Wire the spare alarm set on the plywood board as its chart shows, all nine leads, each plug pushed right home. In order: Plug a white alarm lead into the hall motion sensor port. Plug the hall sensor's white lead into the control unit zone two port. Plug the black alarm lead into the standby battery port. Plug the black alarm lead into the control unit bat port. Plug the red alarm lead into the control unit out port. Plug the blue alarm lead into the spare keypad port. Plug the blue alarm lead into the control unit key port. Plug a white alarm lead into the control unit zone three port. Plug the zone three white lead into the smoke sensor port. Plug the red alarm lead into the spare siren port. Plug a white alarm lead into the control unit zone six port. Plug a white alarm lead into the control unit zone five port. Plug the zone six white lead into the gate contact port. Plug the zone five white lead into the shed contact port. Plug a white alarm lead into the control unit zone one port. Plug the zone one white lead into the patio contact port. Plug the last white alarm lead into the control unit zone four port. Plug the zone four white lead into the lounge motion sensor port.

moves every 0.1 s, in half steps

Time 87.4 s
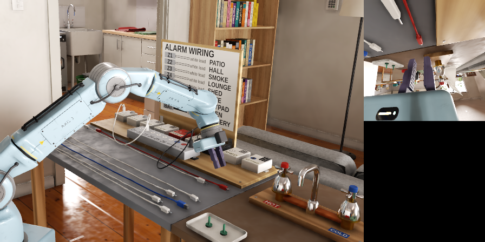C516 R539624558533587463573501568017e455555537

hold
R500500500
hold
R500502500
R502512497
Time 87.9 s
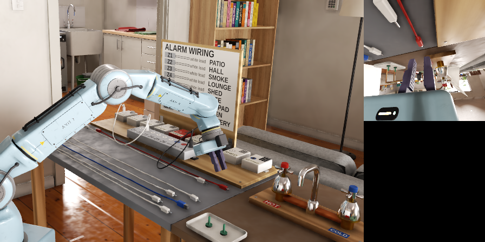C516 R539625558533587463575500566017e455555537

R506528494500498500500
R508540491
R508546491500496500500
R504544493
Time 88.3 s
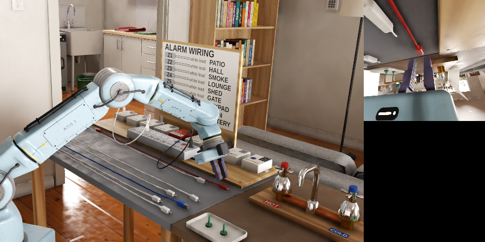C516 R541633556534587463574500568017e458558537

R502536497
R500524500
R500514500
R500506500
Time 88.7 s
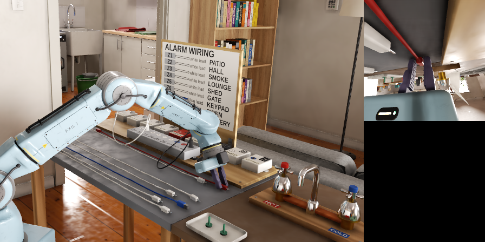C516 R541639556534587463573500568017e459560538

hold
hold
R500504500500500500483
R500502500
hold
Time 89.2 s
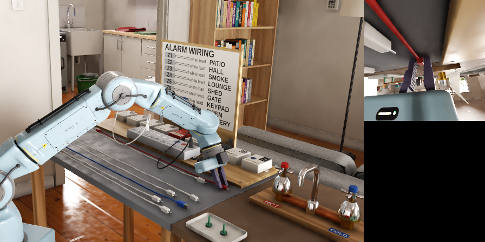C516 R541639556534586463573500568011e459560538

hold
hold
R499480502502494501500
R497458505501486503500
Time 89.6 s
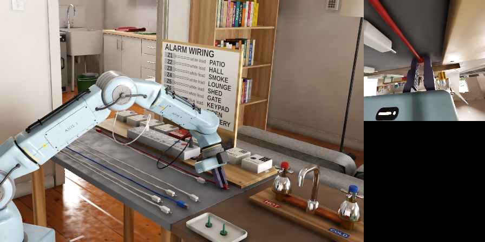C516 R541637556534587464572500569011e458559537

R486440515501468510500
R475442529500452519500e483460463
R465444540502440523500
R462452545502434523500
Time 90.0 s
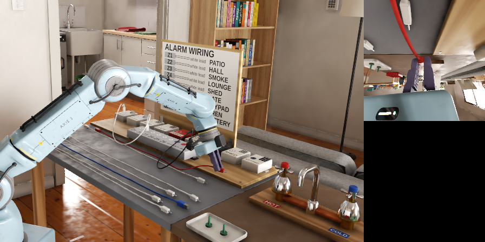C516 R536625562534591476545507589011e455551531

R460458548503432521500
R458460547504432519500
R458462547502432515500
R458466547501430513500
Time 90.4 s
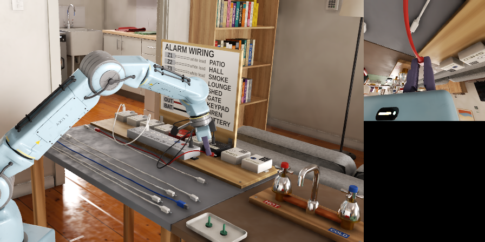C516 R527616572528596495493507600011e451545525

R458470547500430512500
R458474544496430510500e501494484
R458478547496430507500e504500490
R459482545493428507500
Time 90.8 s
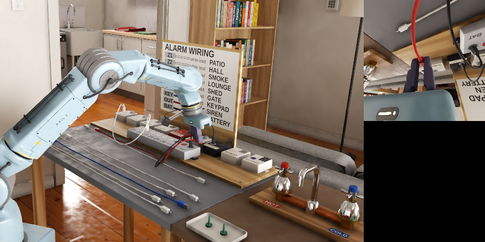C516 R518610582520598506443507582011e451544522

R459484545490428508500
R458488544488430507500
R458494544487430506500
R460496544485430505500
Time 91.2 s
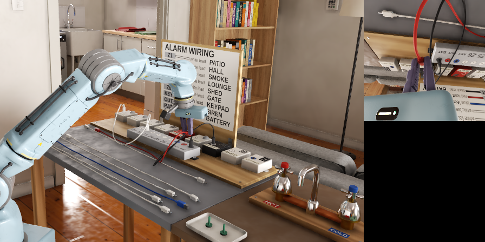C516 R509607592512599506409508541011e451545526

R461496542485430505500
R463498540485432502500
R464498538485430498500e495510530
R465498537483432494500e492506528
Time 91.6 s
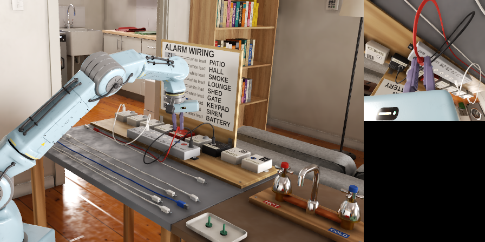C516 R500606601509600500401508488011e451548533

R467498533481432488500
R467502533481434485500
R469502530476436482500
R471502527473440478500
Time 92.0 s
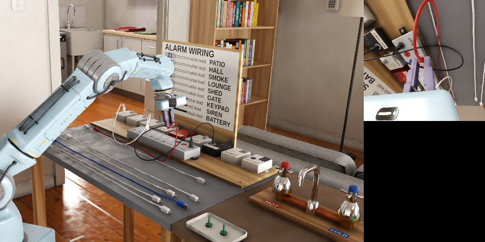C516 R493607608521597491421512440011e446547540

R477502525474440474500
R482504524473440471500
R489506524473442471500e476492515
R496506526475442468500e480492509
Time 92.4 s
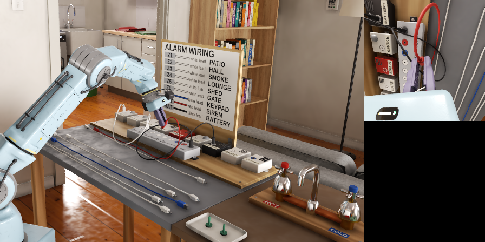C516 R489607614545588487458508409011e439545545

R511508524481442462500
R523512524488444459500
R532514520491448454500
R532512520495452452500
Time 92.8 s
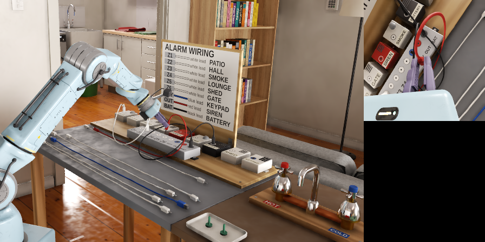C516 R494610619573569503502503400011e436542545

R527510517498460458500e502498494
R521508511500470469500
R511506505504484483500
hold
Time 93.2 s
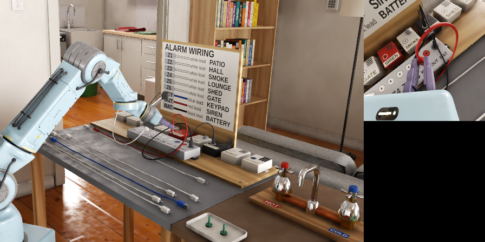C516 R498612622584550522525500403011e436542544

hold
hold
hold
hold
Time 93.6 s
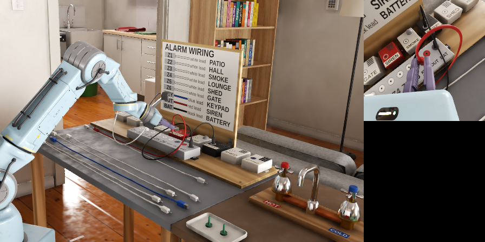C516 R498612622584550522525500403011e436542544

R539504506
R571512512
R561536508
R527548506
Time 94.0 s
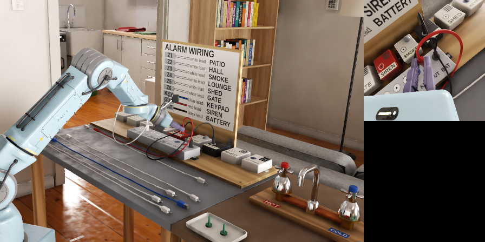C516 R508615623584550521525500403011e442547546

R510542504498498499500
R502526501
R498516499
R501516498e510508499
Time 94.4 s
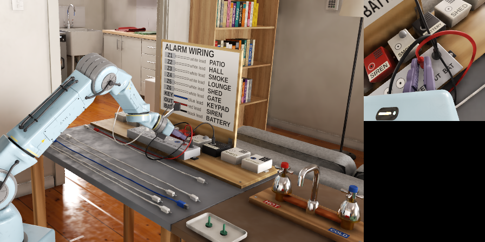C516 R509622623584550522525499403011e444551548

R501516498
R502518501
R502516501
hold
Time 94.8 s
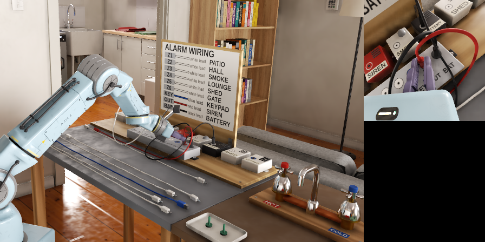C516 R509623623584549522525500403011e445552548

hold
R502518501
R502524501
R502530501
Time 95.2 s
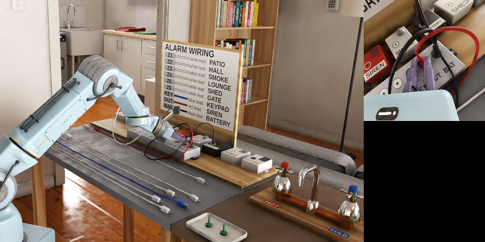C516 R509625623584549522525500403011e445552549

R502532501
hold
hold
R502520501
